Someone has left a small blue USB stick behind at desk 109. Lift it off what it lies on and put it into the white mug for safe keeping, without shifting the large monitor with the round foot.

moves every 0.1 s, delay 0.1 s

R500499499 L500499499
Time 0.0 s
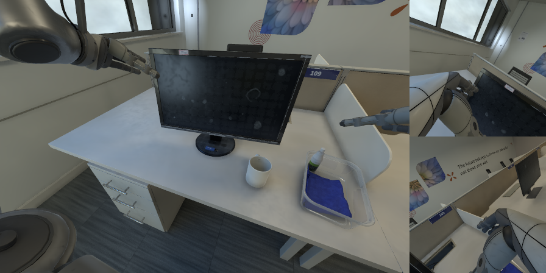C538 R598548328481550584598503521104t509490633i525612635m507613635r489613631e652543238 L461527360569553550559499419104t509510633i525388635m506387635r489387631e364514278

Li499500500m500502500
Li497500500m499521498r499511501
Li494500500m498547484r499545493
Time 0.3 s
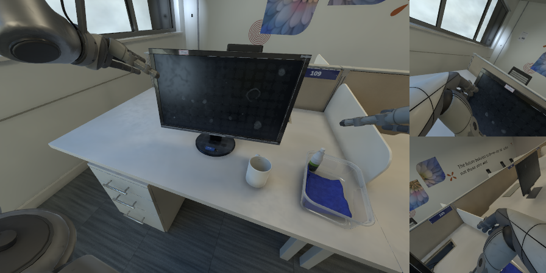C538 R598548328481550584598503520104t509490633i525612635m507613635r489613631e652543238 L461527360569553550559499419104t509510633i524387635m506393635r488389632e365514278

Li493500500m500558458r500563468
Lm501542454r501554444
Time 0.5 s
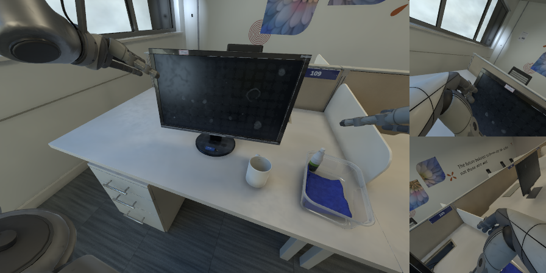C538 R598548328481550584598503520104t509490633i525612635m507613635r489613631e652543238 L461527360569553550559499419083t509510633i519388634m505435618r487432623e365514278

Li497500500m502518467r502525449
Lm501504487
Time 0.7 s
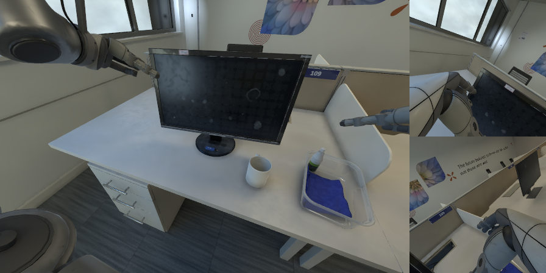C538 R598548328481550584598503520104t509490633i525612635m507613635r489613631e652543238 L461527360569553550559499419074t509510633i517389635m506452588r489457581e364514278

Lm500502493
Lt500498501i500503501m500500495r500500498
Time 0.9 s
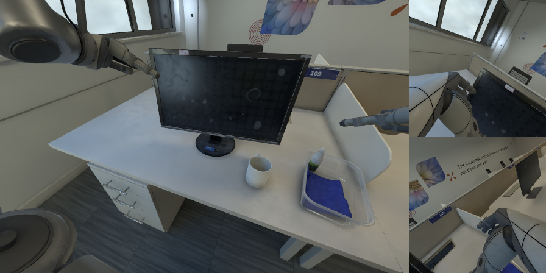C538 R598548328481550584598503520104t509490633i525612635m507613635r489613631e652543238 L461527360569553550559499419074t509510633i516388634m507453584r489456572e365514278

L504503500500502502500t501494501i500507501m500500496
L510510502499504504500t501491501i500510501
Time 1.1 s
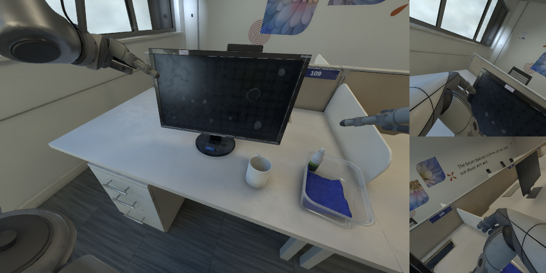C538 R598548328481550584598503520104t509490633i525612635m507613635r489613631e652543238 L462527360569553549558499419070t509509633i516391635m507453581r489456572e365515279

L518518506498507508500t502490500i500510500
L526526510497509511500t501493500i500510500
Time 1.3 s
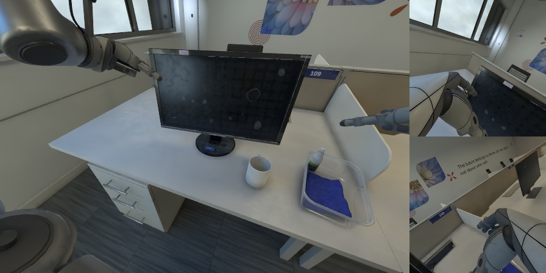C538 R598548328481550584598503520104t509490633i525612635m507613635r489613631e652543238 L465531361568557545555501416060t510502635i516399636m507453580r489456572e366517286

L532532511497511513500i500510497
L534535509498512515500t501498498i500511493
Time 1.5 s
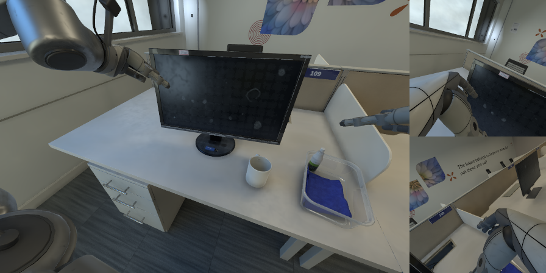C538 R598548328481550584598503520104t509490633i525612635m507613635r489613631e652543238 L471538363566565538548503412053t511498634i516405635m507453580r489456572e369523298

L534535506499511516500t501494499i500510490
L534534502499510517500t502491496i500510491
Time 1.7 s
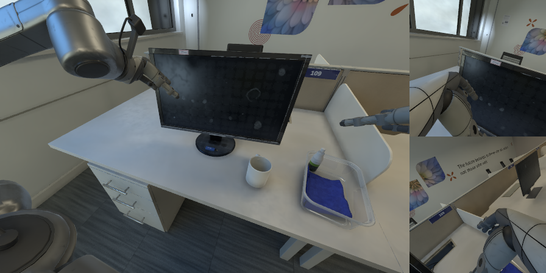C538 R598548328481550584598503520104t509490633i525612635m507613635r489613631e652543237 L478546364561572532540507408046t511496634i517413629m507453580r489456572e374529310

L534532500500510518500t502490493i500509495
L532532499500509518500t502490490i500504498
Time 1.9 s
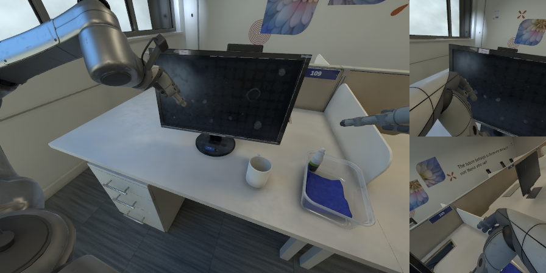C538 R598548328481550584598503520104t509490633i525612635m507613635r489613631e652543237 L485553365554580528532511406036t513488630i517419624m507453580r489456572e381533320

L530531498501509518500t502490492i500503500e538511538
L527530497501509518500t502490495i500503500
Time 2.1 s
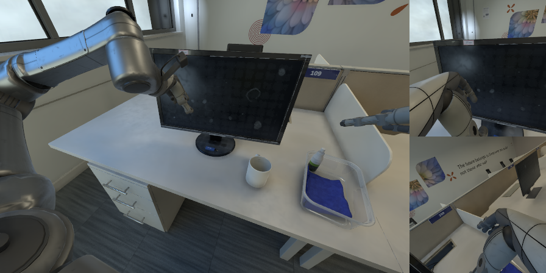C538 R598548328481550584598503520104t509490633i525612635m507613635r489613631e652543237 L490560364545586525524515404029t514482624i517421624m507453580r489456572e389536328

L525529496502508518500t500498503i501505499m500500499r500500499
L523529496502508518500t500490501i503515495m500500497r500500497
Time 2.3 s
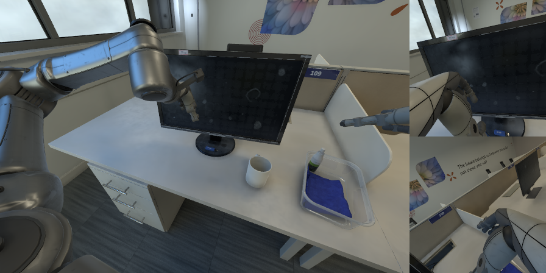C538 R598548328481550584598503520104t509490633i525612635m507613635r489613631e652543237 L495567364534591523516519403024t515478623i517424624m507453580r489456572e396538335

L522528497503508518500t500503499i500500499m500499500r501500500
L520527497503508518500t500501497i499496501m500500501r500500501
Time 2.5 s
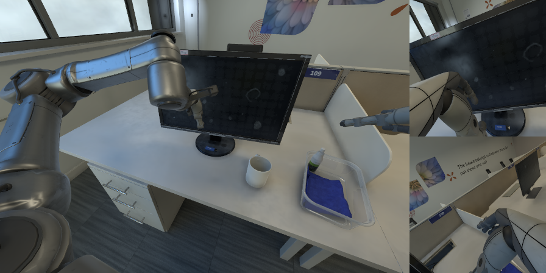C538 R598548328481550584598503520104t509490633i525612635m507613635r489613631e652543237 L499573363524594523507522403016t515474624i519431621m507453578r489456570e404539340

L518527497504509518500t499503498
L516526497504509518500t500497499
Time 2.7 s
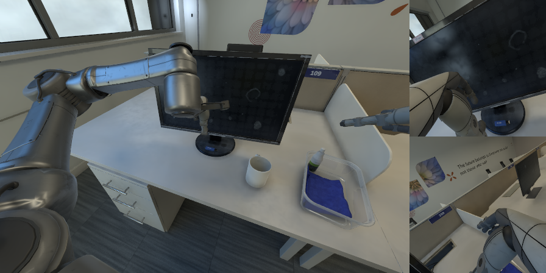C538 R598548328481550584598503520104t509490633i525612635m507613635r489613631e652543237 L503579363513596524498525403024t515478622i517424623m507453580r489456571e411541343

L515526497504509517500t501490498i502509498m500500498r500500498
L513526497504509517500t500498500i500500501m500500501r501500500
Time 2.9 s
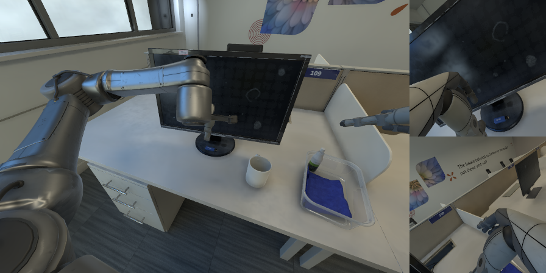C538 R598548328481550584598503520104t509490633i525612635m507613635r489613631e652543237 L506584363502596526489526404020t516475622i517425623m507453580r489456571e417542346

L511525498505510517500i500498500m500500501
L509524499505510517500i499495501m500500501r500500501
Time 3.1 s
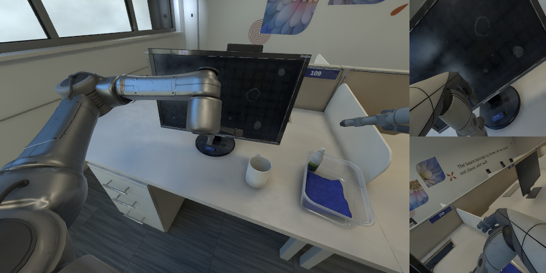C538 R598548328481550584598503520104t509490633i525612635m507613635r489613631e652543237 L508590363492595530479527406019t516474622i518425624m507453580r490456571e422543348

L508524499504510517500t500501500e523499506
L507524499504510517500e523493505
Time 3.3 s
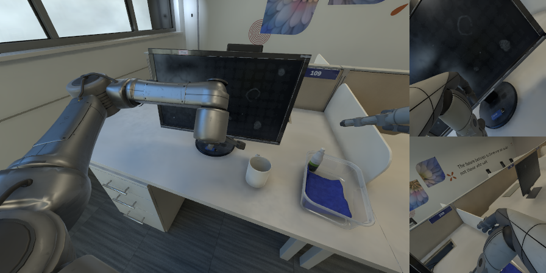C538 R598548328481550584598503520104t509490633i525612635m507613635r489613631e652543237 L509595363482593533469527409021t515475622i517424623m507453580r489456571e427543349

L505523500505510517500e523494504
L504523501505510516500e523496503
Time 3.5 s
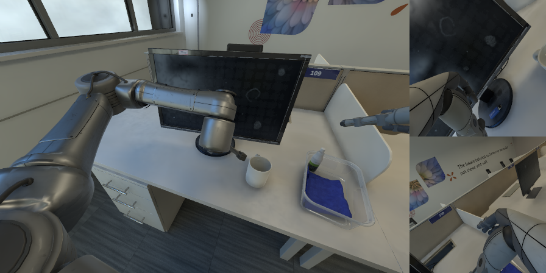C538 R598548328481550584598503520104t509490633i525612635m507613635r489613631e652543237 L510599363474589538459525412021t516475622i517424624m507453580r489456571e432541350

L502523501505510517500e525492502
L501521502505509517500e524493502
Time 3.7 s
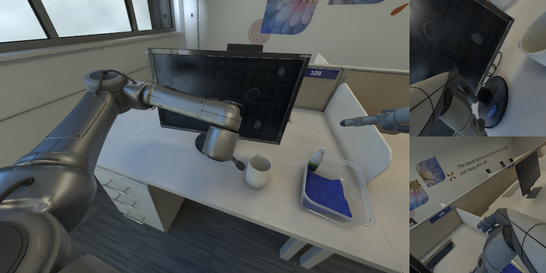C538 R598547328481550584598503520104t509490633i525612635m507613635r489613631e652543237 L510604364466584543450523416021t516475622i517424624m507453580r489456571e437539351

L500520504505509517500e521498502
L499520505505509516500e522494501
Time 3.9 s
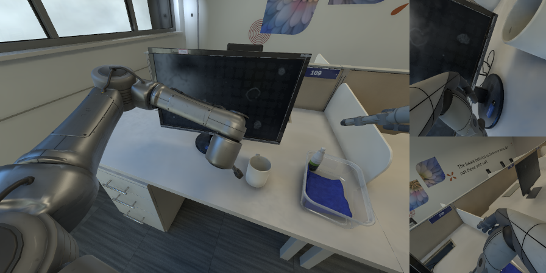C538 R598547328481550584598503520104t509490633i525612635m507613635r489613631e652543237 L510608365459577548442519421021t516475622i517424624m507453580r489456571e442539351

L497519507506508516500e525492500
L496516509506507515500e524492499
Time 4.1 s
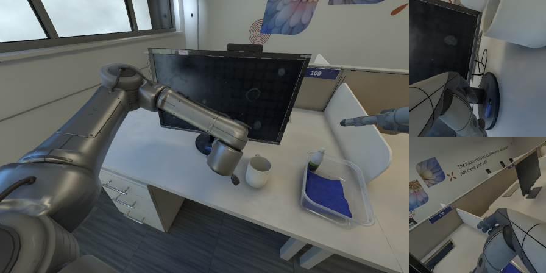C538 R598548328481550584598503520104t509490633i525612635m507613635r489613631e652543237 L510612367453570554436515425021t516475622i517424624m507453580r489456571e447537351

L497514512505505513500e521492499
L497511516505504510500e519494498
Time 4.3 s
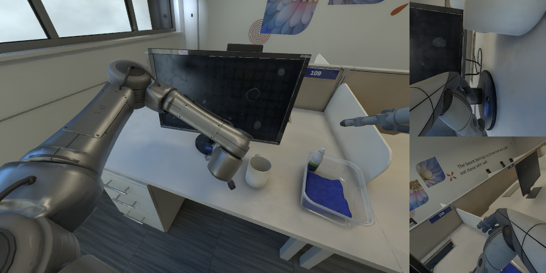C538 R597548328481550584598503520104t509490633i525612635m507613635r489613631e652543237 L509615370449563559431511428021t516475622i517424624m507453580r489456571e451535351

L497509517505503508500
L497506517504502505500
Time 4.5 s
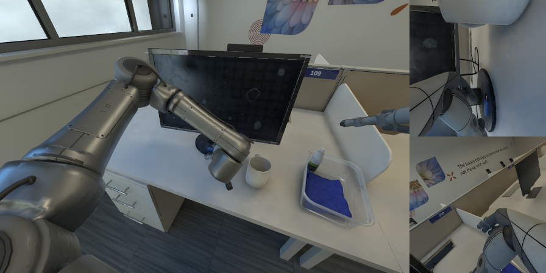C538 R597548328481550584598503520104t509490633i525612635m507613635r489613631e652543237 L508617373447557562429510430021t516475622i517424624m507453580r489456571e454534351

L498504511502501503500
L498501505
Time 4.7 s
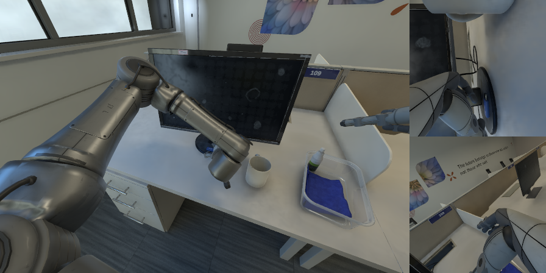C538 R597548328481550584598503520104t509490633i525612635m507613635r489613631e652543237 L508618376445555563428509431021t516475622i517424624m507453580r489456571e455535351

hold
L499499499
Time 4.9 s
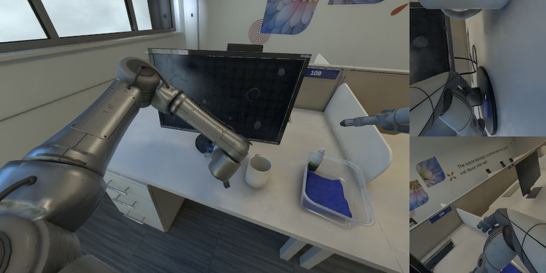C538 R597548328481550584598503520104t509490633i525612635m507613635r489613631e652543237 L508618377445555563428509431021t516475622i517424624m507453580r489456571e454535351

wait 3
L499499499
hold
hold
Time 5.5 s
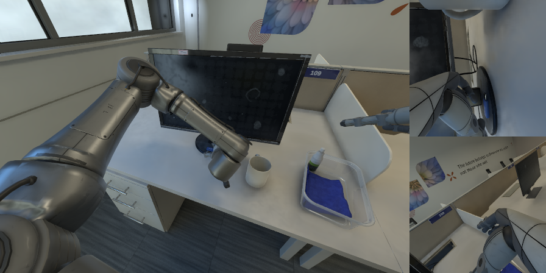C538 R598548328481550584598503520104t509490633i525612635m507613635r489613631e652543237 L508618376446555563428509431021t516475622i517424624m507453580r489456571e454535351

L498499500
L498502505501500500500
L498504511
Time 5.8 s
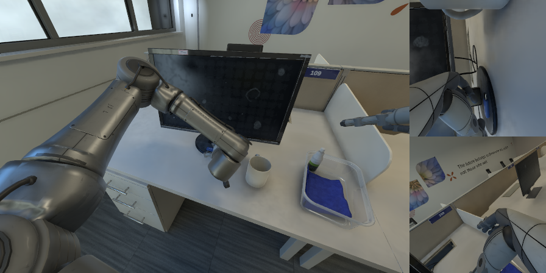C538 R597548328481550584598503520104t509490633i525612635m507613635r489613631e652543237 L508618377446555564428509431020t516475622i517424624m507453580r489456571e454535351

L498507514
L497507513
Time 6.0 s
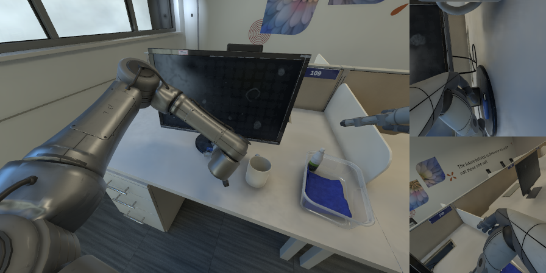C538 R597548328481550584598503520104t509490633i525612635m507613635r489613631e652543237 L507620380445554564428509431020t516475622i517424624m507453580r489456571e454536351

L498507510
L499505507501500500500
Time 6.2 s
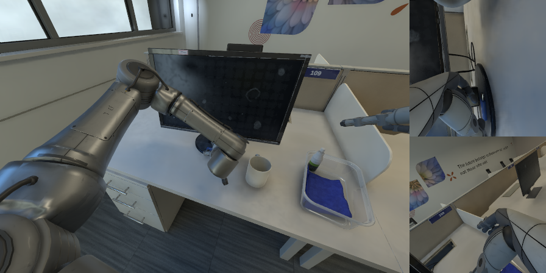C538 R597548328481550584598503520104t509490633i525612635m507613635r489613631e652543237 L507621383445554564428509431020t516475622i517424624m507453580r489456571e453537351

L500503504
L499501501500500500500
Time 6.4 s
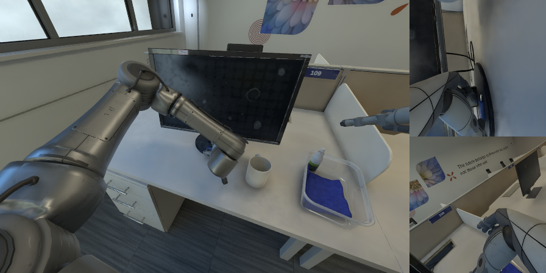C538 R597548328481550584598503520104t509490633i525612635m507613635r489613631e652543237 L507622384445554564428509431021t516475622i517424624m507453580r489456571e454538351

hold
L499499499
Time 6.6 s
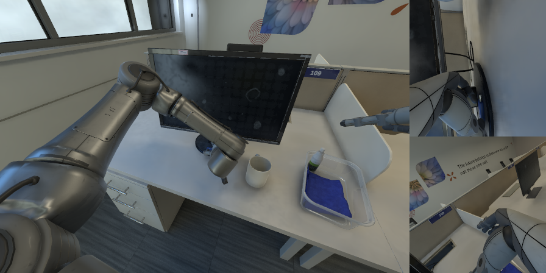C538 R597548328481550584598503520104t509490633i525612635m507613635r489613631e652543237 L507622384445554564428509431021t516475622i517424624m507453580r489456571e454538351

hold
L500500499
L499501499
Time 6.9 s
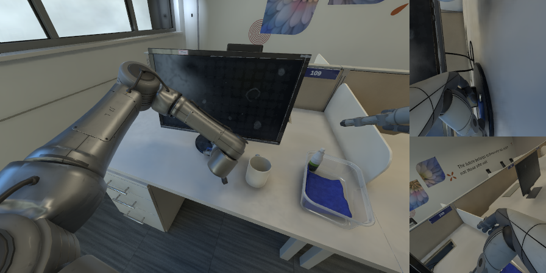C538 R597548328481550584598503520104t509490633i525612635m507613635r489613631e652543237 L507622384445554564428509431021t516475622i517424624m507453580r489456571e454538351

hold
L499500500
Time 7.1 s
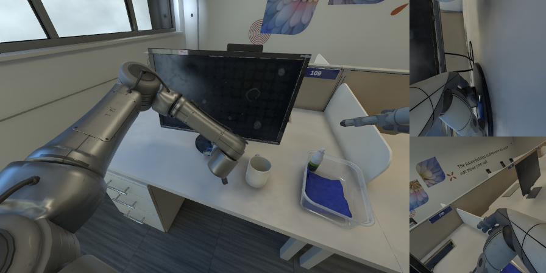C538 R597548328481550584598503520104t509490633i525612635m507613635r489613631e652543237 L507623384445554564428509431021t516475622i517424624m507453580r489456571e454538351

hold
L499500500
L499501499
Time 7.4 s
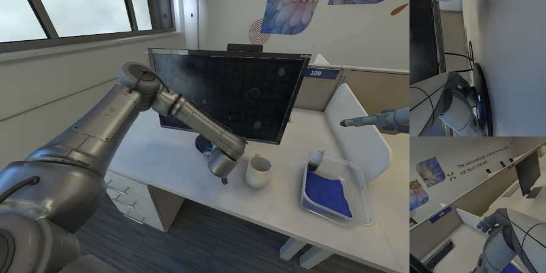C538 R597548328481550584598503520104t509490633i525612635m507613635r489613631e652543237 L507623384445554564428509431021t516475622i517424624m507453580r489456571e454538351

hold
hold
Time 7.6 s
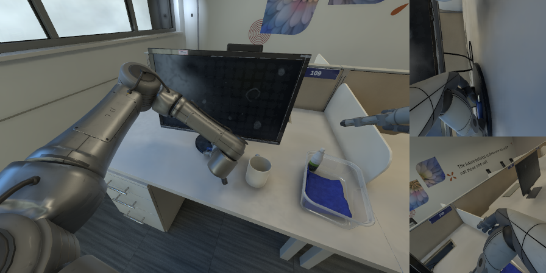C538 R597548328481550584598503520104t509490633i525612635m507613635r489613631e652543237 L507623384445554564428509431020t516475622i517424624m507453580r489456571e454538351

hold
Lt500497500i500503500
Lt501495500i501505500
hold
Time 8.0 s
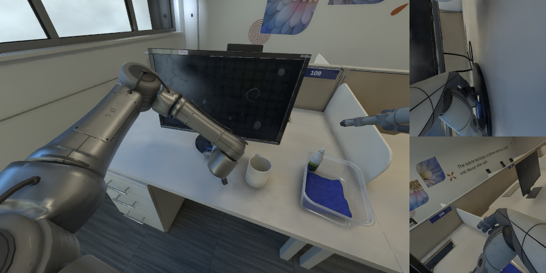C538 R598548328481550584598503520104t509490633i525612635m507613635r489613631e652543237 L507623384445554564428509431019t516474622i517425624m507453580r489456571e454538351

Lt501495500i501505500
Lt501496500i500505500
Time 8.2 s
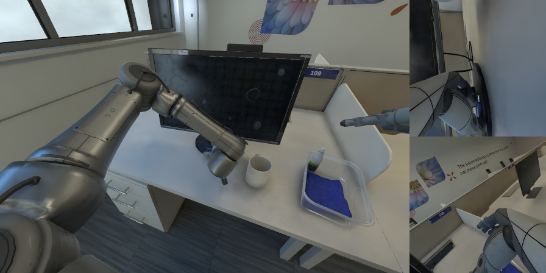C538 R598548328481550584598503520104t509490633i525612635m507613635r489613631e652543237 L507623384445554564428509431015t516471622i518428624m507453580r489456571e454538351

Lt501496500i500505500
Lt501496500i500505500
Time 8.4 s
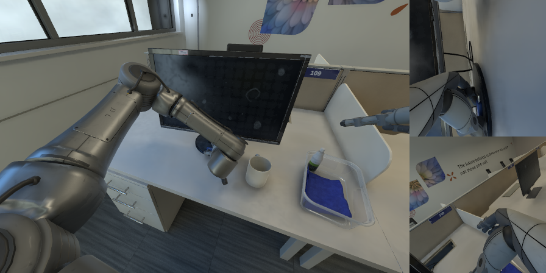C538 R598548328481550584598503520104t509490633i525612635m507613635r489613631e652543237 L507623384445554564428509431011t516469622i518431624m507453580r489456571e454538351

Lt501496500i501505500
Lt501496500i501505500
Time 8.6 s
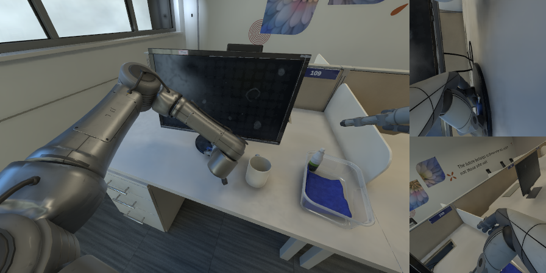C538 R598548328481550584598503520104t509490633i525612635m507613635r489613631e652543237 L507623384445554564428509431008t517468622i518434624m507453580r489456571e454538351

Lt500499500i500501500
L499501500t500497499i500504498m500500499r500500499
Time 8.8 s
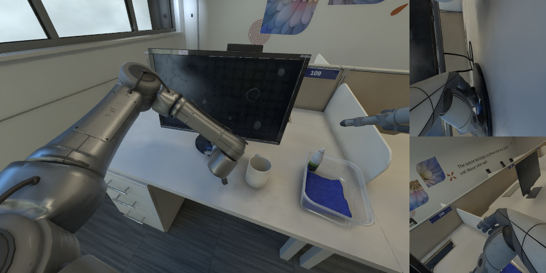C538 R598548328481550584598503520104t509490633i525612635m507613635r489613631e652543237 L507623384445554564428509431007t517467622i519435624m507453580r489456571e454538351

Lt501495498i501506497m500500496r500500497
hold
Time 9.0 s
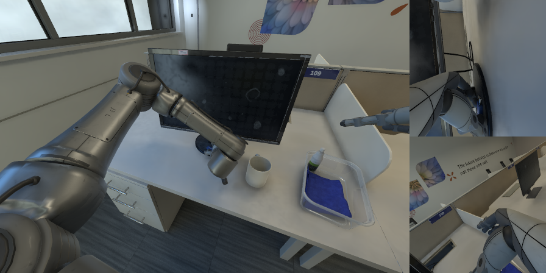C538 R598548328481550584598503520104t509490633i525612635m507613635r489613631e652543237 L507623384445554564428509431007t517467622i519435624m507453579r489456571e454538351

Lt501494498m500500496r500500497
Lm500500497r500500497
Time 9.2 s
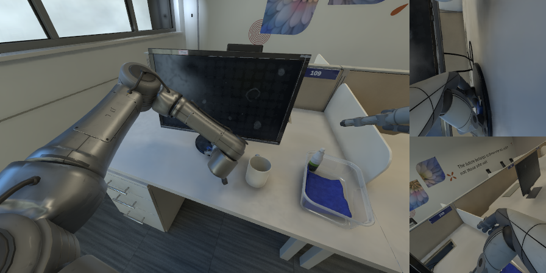C538 R598548328481550584598503520104t509490633i525612635m507613635r489613631e652543237 L507623384445554564428509431006t517467622i519436623m507453576r489456569e454538351

Lm500500497r500500497
Lm500500497r500500497
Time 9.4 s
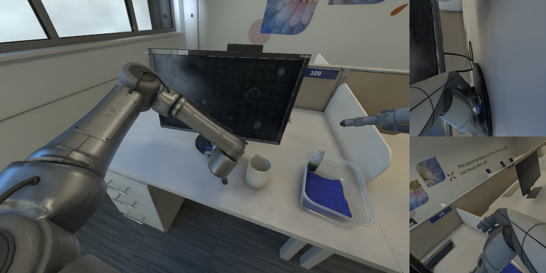C538 R598548328481550584598503520104t509490633i525612635m507613635r489613631e652543237 L507623384445554564428509431006t517467622i519436623m507453574r489456567e454538351

hold
Lm500500497r500499497
